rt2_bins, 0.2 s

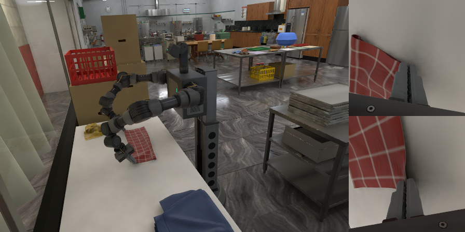R 505 -221 824, -50 13 -86, 87 3 -50, 2. L 490 257 824, -49 -12 -87, 87 3 -49, 2. Base. Camera 553 1417 1604, -26 -88 -40, -95 30 -5

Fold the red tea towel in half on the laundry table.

0 134 128 129 128 126 128 255 138 128 129 128 126 128 251 128 128 128
